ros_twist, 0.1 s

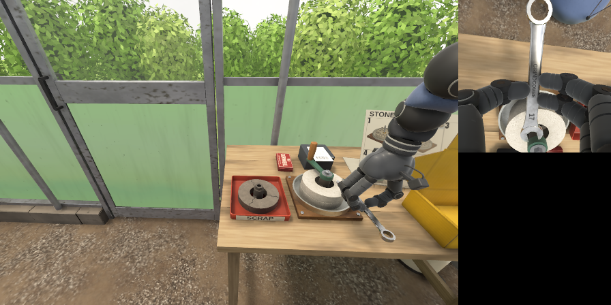R 537 -312 933, -2 7 -100, -14 99 8, 9, tips 0 -18 159, 15 14 161, -15 14 161. Base. Head 7 32. Camera 143 4 1331, 84 10 -54, 12 -99 -1

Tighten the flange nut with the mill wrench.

twist: {linear: {x: 0.034, y: 0.004, z: 0.001}, angular: {x: 0.00, y: 0.01, z: 0.04}}
gripper: {position: 0.000}
thumb: {thumb_x: 0.000, thumb_y: 0.000, thumb_z: 0.000}
index: {index_x: 0.000, index_y: 0.000, index_z: 0.000}
middle: {middle_x: 0.000, middle_y: 0.000, middle_z: 0.000}
cmd_vel: {linear: {x: 0.000, y: 0.000}, angular: {z: 0.00}}
head: {pan: 0.00, tilt: 0.00}
